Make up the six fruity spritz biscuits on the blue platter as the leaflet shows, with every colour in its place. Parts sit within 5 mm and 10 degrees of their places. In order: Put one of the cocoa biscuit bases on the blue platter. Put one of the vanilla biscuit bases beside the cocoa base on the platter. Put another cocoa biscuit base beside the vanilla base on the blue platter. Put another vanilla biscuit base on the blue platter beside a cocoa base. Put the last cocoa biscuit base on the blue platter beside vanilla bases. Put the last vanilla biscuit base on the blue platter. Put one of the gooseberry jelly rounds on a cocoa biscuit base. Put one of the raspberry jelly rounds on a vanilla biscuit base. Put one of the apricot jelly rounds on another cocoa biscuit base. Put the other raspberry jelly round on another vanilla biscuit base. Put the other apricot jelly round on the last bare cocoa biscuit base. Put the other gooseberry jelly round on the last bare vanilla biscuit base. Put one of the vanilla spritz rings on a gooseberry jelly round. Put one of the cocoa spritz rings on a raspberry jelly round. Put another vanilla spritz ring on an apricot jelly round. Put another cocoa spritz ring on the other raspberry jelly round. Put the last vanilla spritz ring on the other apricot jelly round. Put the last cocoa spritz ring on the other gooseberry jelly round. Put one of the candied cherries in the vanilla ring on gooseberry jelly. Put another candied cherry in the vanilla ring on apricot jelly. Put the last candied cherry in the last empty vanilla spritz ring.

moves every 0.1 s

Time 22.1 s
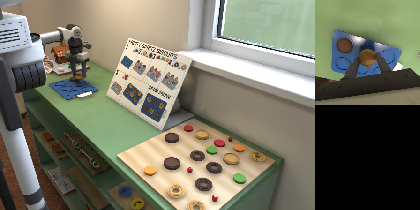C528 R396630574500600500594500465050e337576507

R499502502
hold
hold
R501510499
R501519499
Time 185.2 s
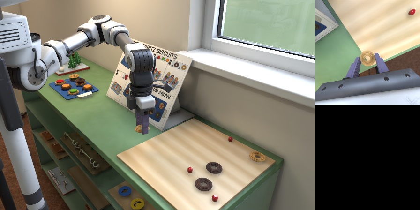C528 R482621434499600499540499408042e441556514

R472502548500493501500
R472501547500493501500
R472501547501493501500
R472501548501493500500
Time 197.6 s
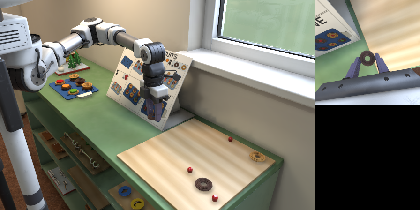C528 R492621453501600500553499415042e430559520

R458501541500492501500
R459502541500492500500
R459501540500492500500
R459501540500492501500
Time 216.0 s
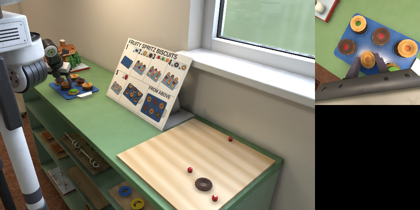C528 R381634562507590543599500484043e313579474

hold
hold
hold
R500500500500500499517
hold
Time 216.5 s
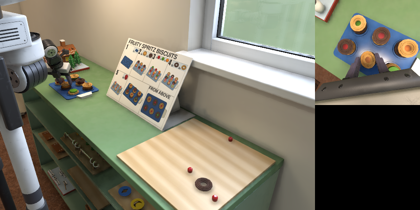C528 R381635562507590543599500484043e313580474

R500500500500500500500
hold
hold
hold
hold
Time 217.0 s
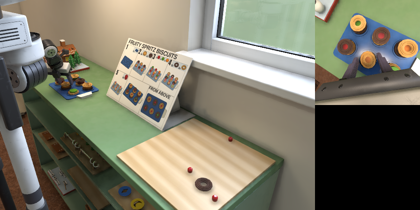C528 R381635562507590543599500484059e313580474

hold
hold
hold
R500495501
R501486501e499496500
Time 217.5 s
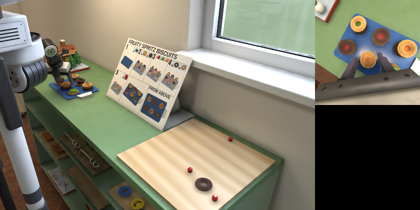C528 R381633562507590543599500484060e313579474

R508478498499502500500e502491506
R519474492497504500500e505485512
R530476483495506501500e506483516
R538484473494509502500
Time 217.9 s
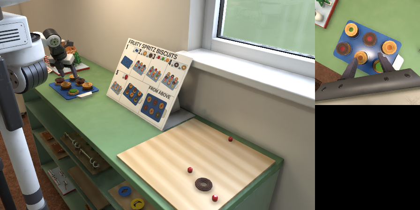C528 R391623557509592538597500477060e314574478

R543493465492511502500
R543496461492511502500
R542497460492511502500
R542499459493511503500
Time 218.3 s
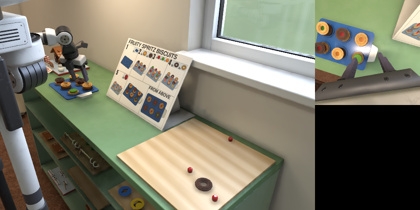C528 R409621540511596526592500461060e319568486

R541500459493511503500e520493528
R540500459493511503500e523497530
R540500459494511503500
R540500458495511503500
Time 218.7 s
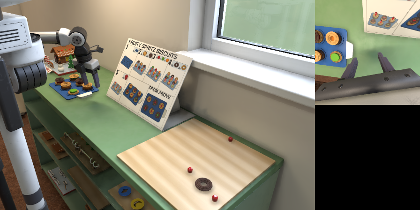C528 R426621521509598516585501447060e329565499

R540500458495511502500
R539500458495511502500
R539500458496511503500
R539500457496511503500
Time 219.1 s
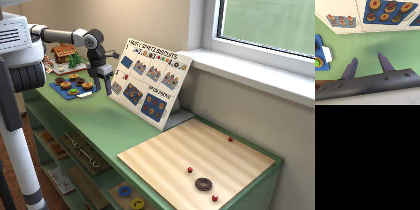C528 R442621503507599508575501433060e347562514

R538500457496511502500
R537500457497511502500
R537500457498511502500
R537500457498511502500
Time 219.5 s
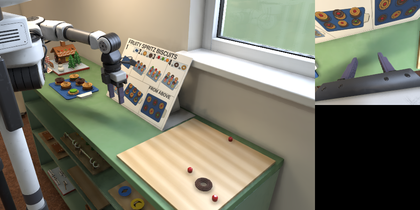C528 R458621484504600504563501422060e373559524

R537500456498511502500
R536500456498511501500
R536500456498511501500
R536500456499511501500
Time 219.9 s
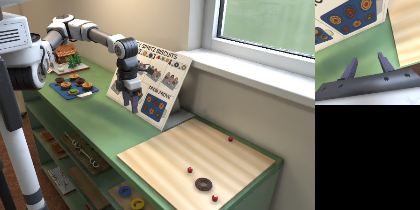C528 R473621465501600501549500413060e404557526

R536501456499511501500
R535501456499511501500
R535500456499511501500
R535500456499511500500
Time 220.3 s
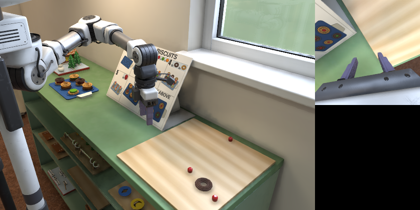C528 R489621446499600500534500406060e432557519

R535501455500511500500
R535501455500511500500
R534502455500511500500
R534503456499511500500
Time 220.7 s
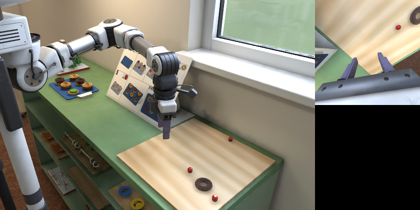C528 R503622426498600500518501402060e455557504

R534503455499512499500
R534504455500512499500
R533506455500511499500
R532507455500511499500
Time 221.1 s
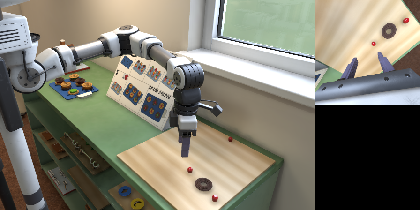C528 R517624406498600500501500400060e471560486

R531509456500511498500
R528512457500509498500
R522513464500506499500
R514511476500503499500
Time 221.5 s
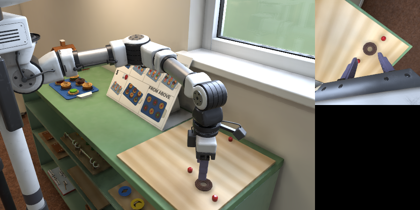C528 R527629389499600501489501401060e481564467

R507507488
R503502496499501499500
hold
hold
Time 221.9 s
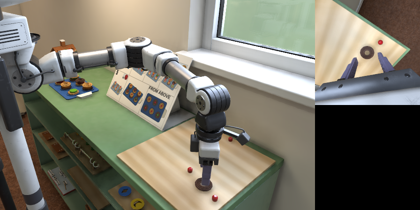C528 R529630387500600500488500401060e482565464

hold
R501511501
R501521501500499500500
R501522501
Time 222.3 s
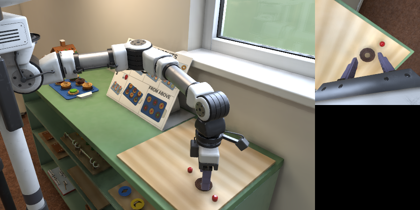C528 R529636388500600500489500401060e482567464

R501516501
R500511500
R500507500
R500503500
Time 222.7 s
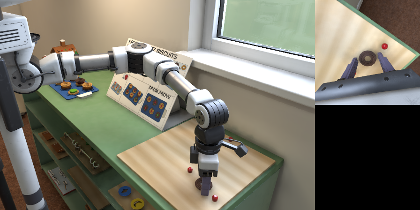C528 R529640388500600500489500401060e482570464

R500501500
hold
hold
R500500500500500500497
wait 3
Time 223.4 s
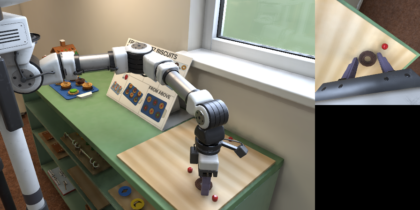C528 R529640388500600500489500401057e482570463

R500500500500500500497
hold
R500500500500500500497
hold
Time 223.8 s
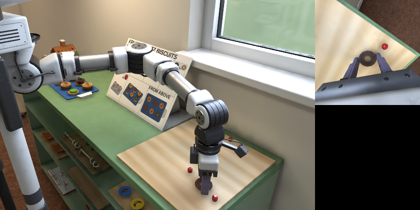C528 R529640388500600500489500401050e482570463

R500500500500500500497
hold
R500500500500500500497
hold
R500495501
R500487501500500500497
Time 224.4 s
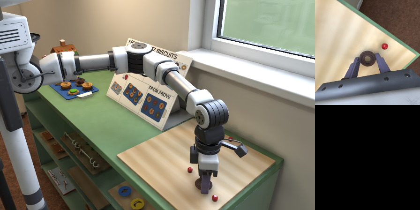C528 R529639388500600500489500401046e482570464

R496477505499499501500
R490470513499497501500
R483470525500494501497
R474476534500492501500
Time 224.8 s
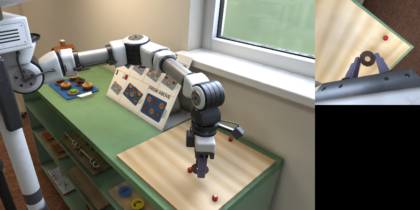C528 R525628394500600499493499400044e479564471

R468483539500491501500
R466487541500491501500
R465491542500491502497e471496543
R464494542500490502500
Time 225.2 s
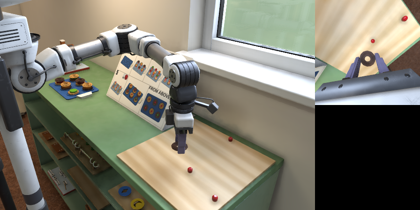C528 R511622411499600499507499400043e468559490

R465496543500490502500
R465497542500490502500
R464499542500490502500
R464500542500490502500
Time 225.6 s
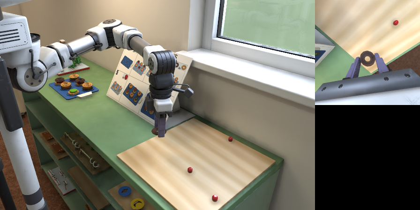C528 R496621429497600499522499402042e452558507

R464501542500491501500
R464501542500491501500
R464501542500490501500
R464501542500490501500
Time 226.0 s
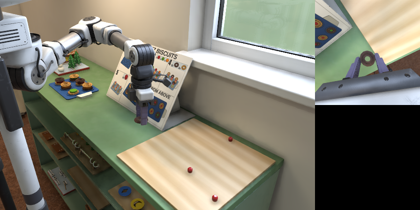C528 R481621448497600498535499406042e429558520

R464501542500490501500
R464501542500490502500
R464502542500490501500
R464502541500491501500
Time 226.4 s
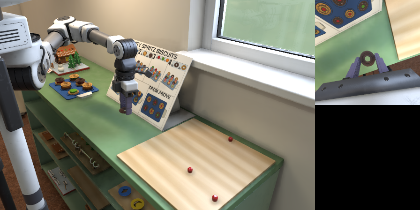C528 R465621466496600497549499413042e400559527

R464501541500491501500
R464501541500490501500
R464501541501490500500
R464501541501490500500
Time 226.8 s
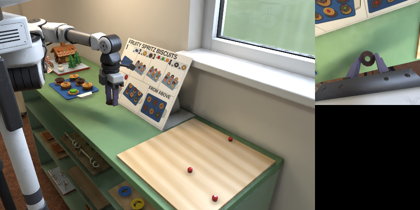C528 R450622484496600496561499421042e371561524

R463501541501490501500
R463501542501491501500
R463500542501491500500
R463500541501490500500
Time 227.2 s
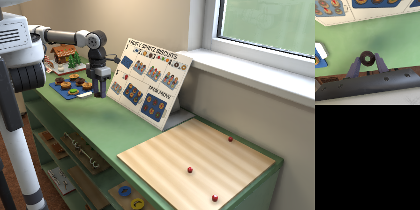C528 R434622502497600497571500430042e347563514

R463500540501490500500
R463500540501490500500
R463500541501489500500
R463499540501489500500e476507477
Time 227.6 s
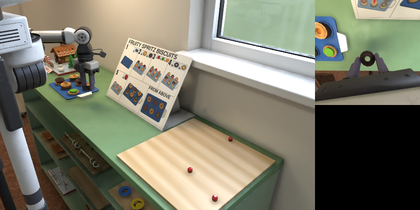C528 R419622519498600497581500442042e332565502

R463499540502489499500e481506479
R462500540502489499500
R463503539502490500500
R465506536502492500500
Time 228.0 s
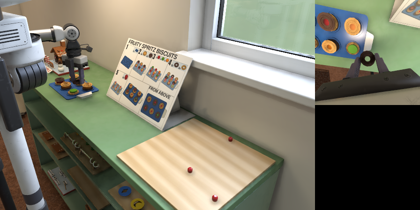C528 R403622537500600499590500456042e325567494

R471508528501494500500
R480508518
R490506510
R496503504
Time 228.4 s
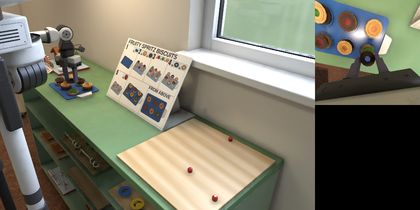C528 R394626546500600499592500461042e323569491

hold
hold
hold
R501510499
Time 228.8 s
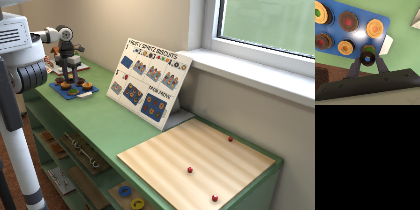C528 R393626546500600500592500461042e322569491

R501520499
R501521499
R501517499
R500512499
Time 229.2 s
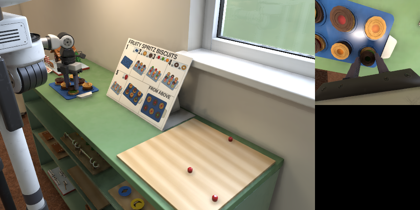C528 R394635545500600499592500461042e322573491

R500507500501500500500
hold
R500501500
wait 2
R500500500500500500518
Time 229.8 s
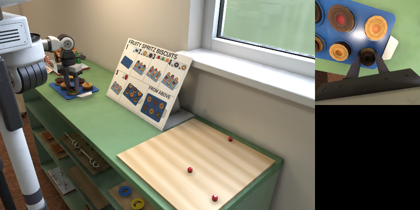C528 R394636545500600500592500461042e322573491

hold
hold
hold
hold
hold
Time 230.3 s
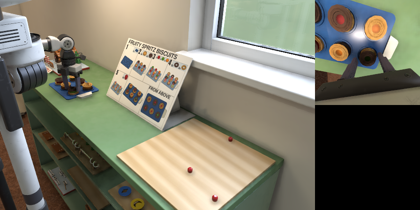C528 R394636545500600500592500461060e322573491

R500495500
R501486500
R505477496
R513472488499502500500
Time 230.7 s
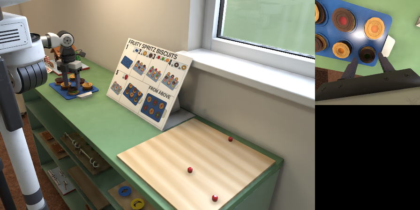C528 R395630545500600500592500461060e322571491

R523476478499505500500
R533484468499507501500e508495511
R538491461499508501500e512497515
R540496459498508500500
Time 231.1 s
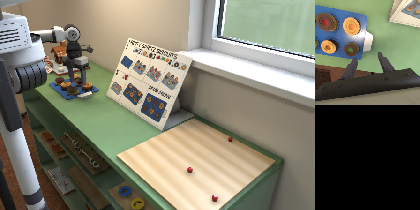C528 R407623532499600499588501452060e326567496

R539498459498508500500
R539499459499508500500
R539500459499508500500
R539500458499508500500
